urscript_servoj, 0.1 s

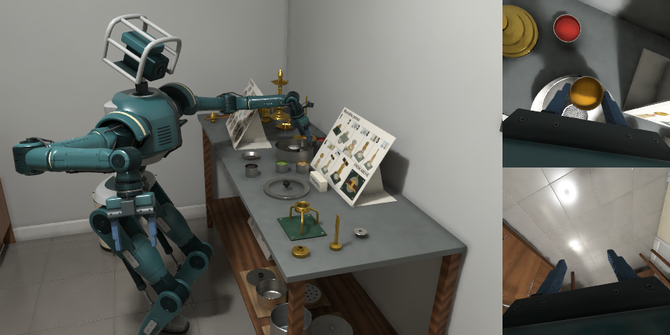R joints 67 111 -59 107 -96 85 -111, 300 -609 1002, 18 -28 -94, 94 34 7, 76. L joints 59 63 -47 66 -120 79 34, 548 582 890, 31 22 -93, 60 -80 1, 56. Torso joints 341. Base. Camera 825 -1462 1621, -24 89 -40, 97 26 0
servoj([1.1631, 1.9403, -1.0344, 1.8708, -1.6702, 1.4854, -1.9336]) # right
rq_move(79) # right
servoj([1.0317, 1.1081, -0.8283, 1.1550, -2.0873, 1.3715, 0.5864]) # left
rq_move(125) # left
set_torso([0.341])
set_base([0.000, 0.000, 0.0000])

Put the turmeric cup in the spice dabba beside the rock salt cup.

servoj([1.0214, 1.1075, -0.8298, 1.1542, -2.0875, 1.3591, 0.5892]) # left
rq_move(145) # left
set_base([0.000, 0.000, 0.0001])
